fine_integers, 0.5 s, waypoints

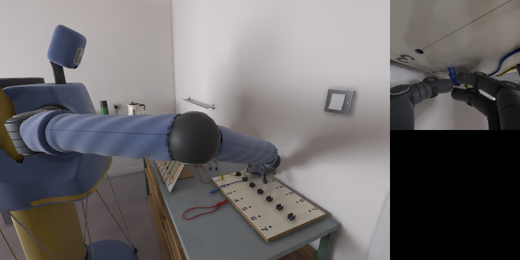R 993 -30 40, 22 74 -64, -93 35 8, 0, tips 0 -14 158, 15 12 160, -15 4 159. Base. Camera 519 -889 566, 13 95 -29, 99 -14 -1
99347,-2996,4034,-13140,19714,7107,0,0,-1433,15819,1517,1181,16003,-1517,446,15882,0,0,0

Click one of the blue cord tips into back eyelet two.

99383,-4212,4034,-12789,19798,6426,0,0,-1348,15770,1517,898,15889,-1517,424,15865,-8,59,-4
